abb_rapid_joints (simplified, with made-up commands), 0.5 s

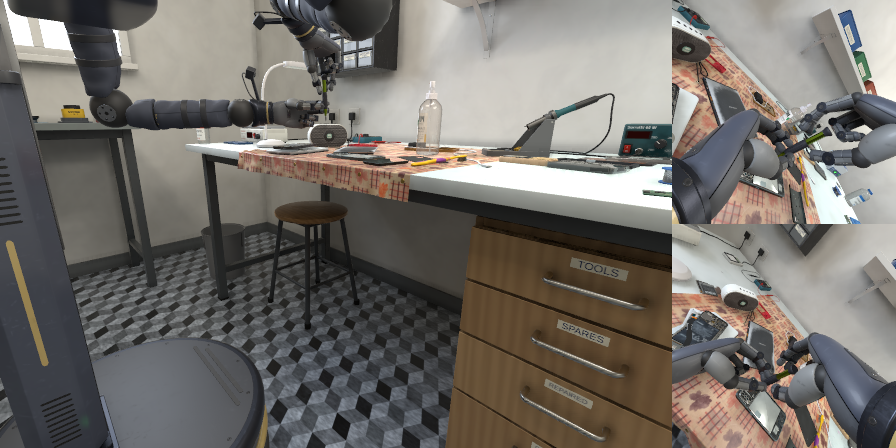R joints 52 22 -67 114 15 -82 53, 535 6 941, 25 1 -97, 91 34 24, 28, tips 15 25 124, 23 69 126, 6 68 125, -10 40 66, -22 39 59. L joints 4 18 -29 97 95 -7 13, 537 15 892, 29 -96 0, -96 -29 0, 7, tips 16 -36 123, 23 -58 125, 6 -58 125, -10 -43 56, -22 -42 51. Torso joints 703. Base. Camera -69 -724 856, 63 72 -29, 75 -66 0
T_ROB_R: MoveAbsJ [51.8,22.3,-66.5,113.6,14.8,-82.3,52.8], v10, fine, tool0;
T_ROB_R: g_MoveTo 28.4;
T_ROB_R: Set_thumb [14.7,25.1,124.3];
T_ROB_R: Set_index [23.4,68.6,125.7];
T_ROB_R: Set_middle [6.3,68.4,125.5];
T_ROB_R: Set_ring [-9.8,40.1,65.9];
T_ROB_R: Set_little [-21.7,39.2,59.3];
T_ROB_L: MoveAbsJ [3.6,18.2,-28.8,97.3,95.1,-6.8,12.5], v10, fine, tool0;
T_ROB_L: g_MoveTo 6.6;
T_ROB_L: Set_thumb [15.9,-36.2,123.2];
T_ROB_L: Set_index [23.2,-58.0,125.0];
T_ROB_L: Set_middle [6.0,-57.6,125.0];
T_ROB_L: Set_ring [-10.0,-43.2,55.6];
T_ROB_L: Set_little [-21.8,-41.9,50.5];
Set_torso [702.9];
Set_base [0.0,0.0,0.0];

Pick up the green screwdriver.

T_ROB_R: MoveAbsJ [51.2,22.8,-68.1,112.6,13.6,-80.4,53.9], v30, fine, tool0;
T_ROB_R: g_MoveTo 28.5;
T_ROB_R: Set_thumb [14.7,25.0,124.9];
T_ROB_R: Set_index [23.4,68.3,125.9];
T_ROB_R: Set_middle [6.3,68.5,125.5];
T_ROB_R: Set_ring [-9.9,40.0,65.6];
T_ROB_R: Set_little [-21.3,39.5,58.7];
T_ROB_L: g_MoveTo 0.0;
T_ROB_L: Set_thumb [17.0,-44.0,120.5];
T_ROB_L: Set_index [22.4,-53.2,123.3];
T_ROB_L: Set_middle [5.7,-54.6,123.3];
T_ROB_L: Set_ring [-10.3,-42.7,55.8];
T_ROB_L: Set_little [-21.4,-41.9,50.5];
Set_base [-0.2,0.0,0.0];
